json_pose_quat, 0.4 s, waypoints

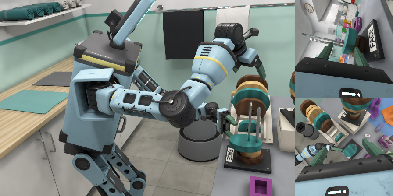R 613 -183 377, 44 37 -82, 64 -77 -1, 110. L 578 -136 90, 33 -94 0, 0 0 -100, 66. Base. Camera 340 -1203 765, -11 90 -42, 99 7 -10
{"right": {"position": [0.613, -0.183, 0.377], "rotation": [0.104, -0.898, -0.323, -0.281], "gripper": 0.110}, "left": {"position": [0.578, -0.136, 0.090], "rotation": [0.117, -0.119, 0.696, -0.698], "gripper": 0.066}, "base": [0.000, 0.000, 0.000]}

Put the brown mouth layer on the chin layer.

{"right": {"position": [0.613, -0.182, 0.377]}, "left": {"position": [0.576, -0.130, 0.090], "rotation": [0.117, -0.119, 0.697, -0.698]}}
